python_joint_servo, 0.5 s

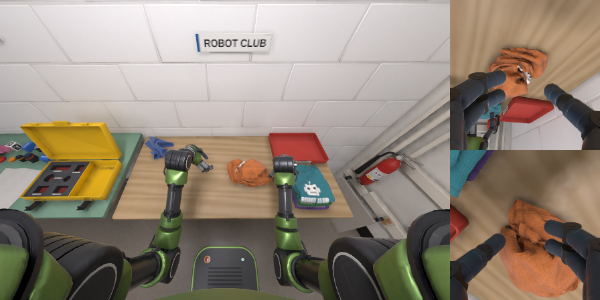R joints 2 -2 118 -21 -74 -147, 521 -276 126, 14 1 -99, -81 58 -11, 42, tips 0 -30 146, 12 29 147, -12 29 147. L joints -10 0 129 0 -77 -141, 523 89 222, 22 -44 -87, 94 32 8, 42, tips 0 30 146, 12 -29 147, -12 -29 146. Torso joints 657. Base. Head 0 52. Camera 108 0 856, 61 0 -79, 0 -100 0
right.servo_j([0.043, -0.028, 2.056, -0.364, -1.294, -2.568])
right.gripper.move(0.042)
right.move_thumb(0.000, -0.030, 0.146)
right.move_index(0.012, 0.029, 0.147)
right.move_middle(-0.012, 0.029, 0.147)
left.servo_j([-0.171, 0.006, 2.250, -0.003, -1.347, -2.469])
left.gripper.move(0.042)
left.move_thumb(0.000, 0.030, 0.146)
left.move_index(0.012, -0.029, 0.147)
left.move_middle(-0.012, -0.029, 0.146)
torso.move(0.657)
base.move(0.000, 0.000, 0.000)
head.move(0.001, 0.908)

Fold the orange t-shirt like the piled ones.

right.servo_j([-0.014, 0.024, 1.903, -0.508, -1.382, -2.327])
right.gripper.move(0.043)
right.move_middle(-0.012, 0.029, 0.146)
left.servo_j([-0.547, 0.111, 1.976, -0.509, -1.350, -2.324])
head.move(0.001, 0.909)
